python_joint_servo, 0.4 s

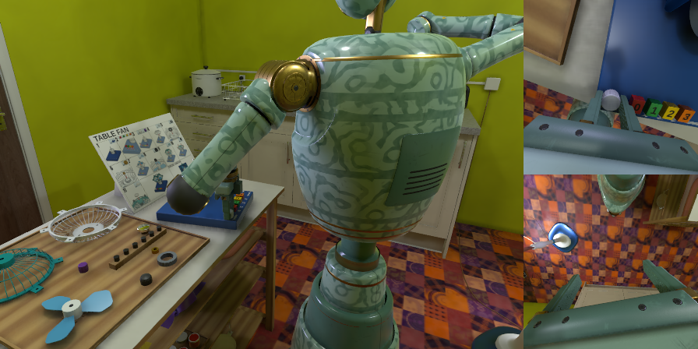R joints 49 117 -25 136 -96 111 -151, 233 -400 401, 1 0 -100, 57 82 1, 110. L joints 3 48 -27 124 79 -115 -50, 295 282 50, 0 -1 -100, 77 -64 1, 29. Torso joints 397. Base. Camera -585 618 573, 82 -42 -38, -46 -89 0
right.servo_j([0.864, 2.051, -0.443, 2.382, -1.679, 1.929, -2.632])
right.gripper.move(0.110)
left.servo_j([0.044, 0.830, -0.464, 2.167, 1.377, -2.014, -0.866])
left.gripper.move(0.029)
torso.move(0.397)
base.move(0.000, 0.000, 0.000)

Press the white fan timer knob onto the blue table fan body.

right.servo_j([0.868, 2.054, -0.447, 2.382, -1.677, 1.928, -2.635])
left.servo_j([0.050, 0.842, -0.466, 2.185, 1.398, -2.026, -0.844])
left.gripper.move(0.000)
